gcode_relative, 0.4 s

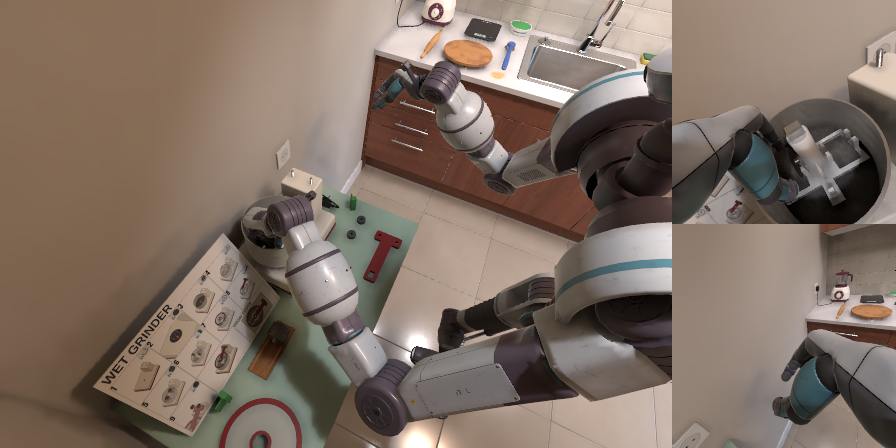R 559 -464 370, 64 10 -77, 17 -99 1, 17, tips 21 32 153, 23 84 155, 8 55 93. L 728 42 178, -1 -6 -100, -99 11 0, 32, tips 21 -21 153, 22 -92 155, 8 -55 80. Base. Camera 384 512 1030, 16 -56 -81, -94 -34 4

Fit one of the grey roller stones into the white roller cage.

T2 G91 G1 X0.5 Y0.0 Z-3.7 A0.0 B0.0 C0.0 S16.8
